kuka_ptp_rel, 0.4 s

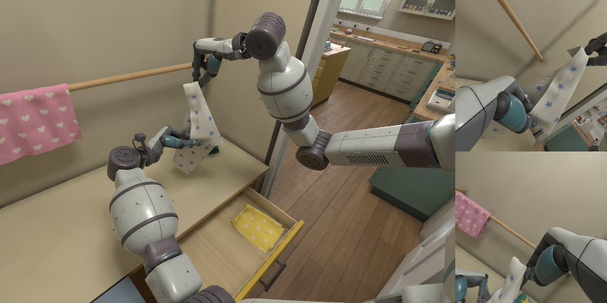R joints 54 14 -25 117 9 -97 27, 730 -75 1260, 38 2 -92, 92 5 38, 0, tips 21 44 154, 25 63 155, 9 56 78. L joints 42 13 -19 74 99 -74 10, 699 -38 1055, -54 -82 -17, -84 55 -1, 0, tips 20 -47 154, 29 -60 154, 10 -59 154. Torso joints 563. Base. Camera 226 414 1526, 46 -64 -61, -75 -65 12

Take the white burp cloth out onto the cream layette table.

L: PTP_REL {A1 0.10, A2 0.18, A3 0.13, A4 0.10, A5 0.10, A6 -0.17, A7 0.17}
L: GRIP(0.2)
